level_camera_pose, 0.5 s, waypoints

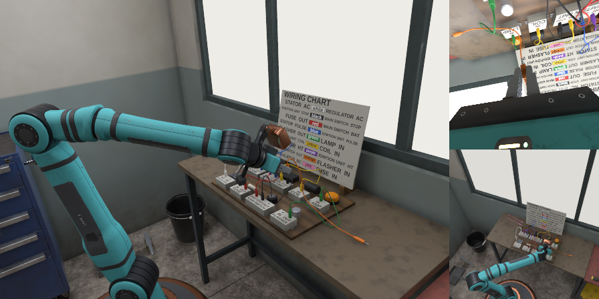R 145 462 893, 68 58 44, -54 0 84, 10. Base. Camera 658, -4 39 92, 100 10 0
R536616473568558544446500584010 B500500500

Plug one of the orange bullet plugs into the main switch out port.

R523639486568559544446500584000
